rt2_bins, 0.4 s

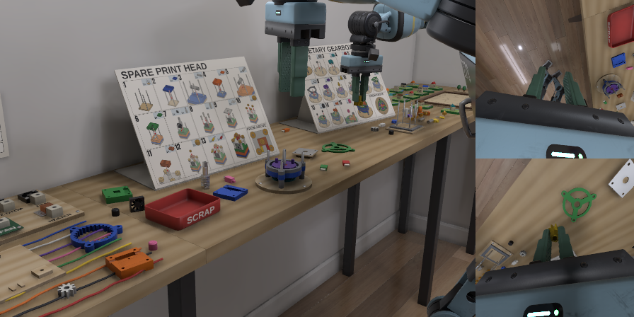R 338 -385 149, 1 0 -100, 80 59 1, 13. L 405 369 301, 0 0 -100, 57 -82 0, 33. Base. Camera 271 1126 429, 26 -92 -30, -96 -28 0

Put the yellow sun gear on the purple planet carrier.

0 161 215 122 128 129 157 255 128 128 128 128 128 128 178 128 128 128
